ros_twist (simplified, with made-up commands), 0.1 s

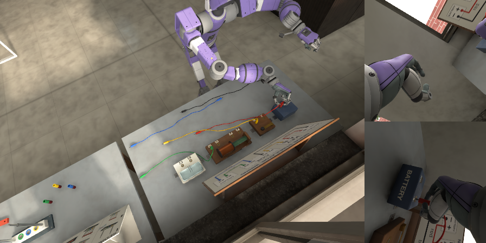R 705 88 88, 73 -50 -46, 56 83 -2, 1, tips 18 34 106, 19 56 107, 7 45 63, -10 43 56. L 552 370 245, 50 40 -77, -87 16 -47, 14, tips 17 -27 107, 18 -67 108, 6 -44 74, -10 -40 66. Base. Camera 1036 -616 1158, -45 12 -88, 46 88 -12

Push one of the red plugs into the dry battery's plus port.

right_twist: {linear: {x: -0.005, y: -0.006, z: -0.028}, angular: {x: 0.00, y: 0.00, z: 0.00}}
right_gripper: {position: 0.001}
right_thumb: {thumb_x: 0.002, thumb_y: 0.028, thumb_z: -0.018}
right_index: {index_x: 0.005, index_y: -0.025, index_z: -0.021}
right_middle: {middle_x: 0.000, middle_y: 0.000, middle_z: 0.000}
right_ring: {ring_x: 0.000, ring_y: 0.000, ring_z: 0.000}
left_twist: {linear: {x: 0.000, y: 0.000, z: 0.000}, angular: {x: 0.00, y: 0.00, z: 0.00}}
left_gripper: {position: 0.014}
left_thumb: {thumb_x: 0.000, thumb_y: 0.000, thumb_z: 0.000}
left_index: {index_x: 0.000, index_y: 0.000, index_z: 0.000}
left_middle: {middle_x: 0.000, middle_y: 0.000, middle_z: 0.000}
left_ring: {ring_x: 0.000, ring_y: 0.000, ring_z: 0.000}
cmd_vel: {linear: {x: 0.000, y: 0.000}, angular: {z: 0.00}}
